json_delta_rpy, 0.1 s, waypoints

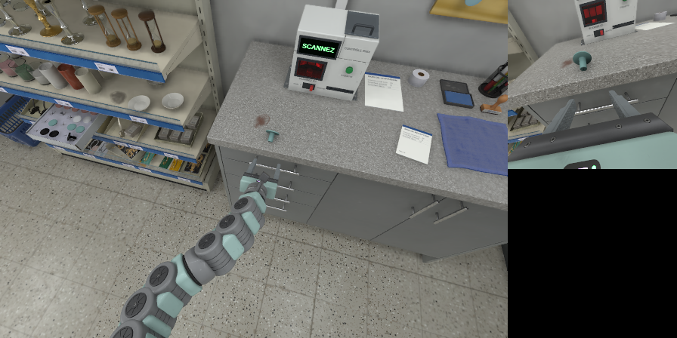R 508 409 881, 64 64 -43, 71 -71 0, 74. Base. Head 60 60. Camera 253 58 1603, 25 43 -87, 87 -50 0

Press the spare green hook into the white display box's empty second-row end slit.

{"arm": {"position": {"x": 20.0, "y": 34.6, "z": 80.0}, "rotation": {"roll": -5.9, "pitch": 6.4, "yaw": -0.4}}, "base": {"forward": 0.0, "left": -0.1, "turn_left": 0.0}, "head": {"pan": 0.6, "tilt": 0.1}}
